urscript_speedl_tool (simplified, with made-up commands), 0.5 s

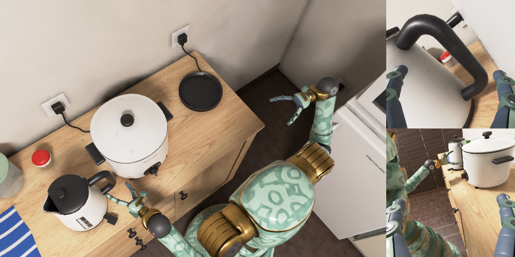R 321 891 498, -88 16 -44, -43 11 90, 83, tips 0 -50 96, 0 49 97. L -187 1021 270, -78 0 63, 47 67 58, 83, tips 0 47 97, 0 -46 97. Camera 1145, 4 90 43, 100 -5 0

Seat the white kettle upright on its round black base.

right: speedl(in_tool([0.000, 0.001, 0.000, 0.00, 0.00, 0.00]), a=5)
right: rq_move(0)
right: set_thumb([0.000, 0.000, 0.000])
right: set_index([0.000, 0.000, 0.000])
left: speedl(in_tool([0.005, 0.009, 0.113, 0.00, 0.00, 0.00]), a=5)
left: rq_move(94)
left: set_thumb([0.000, -0.019, 0.000])
left: set_index([0.000, 0.012, 0.001])
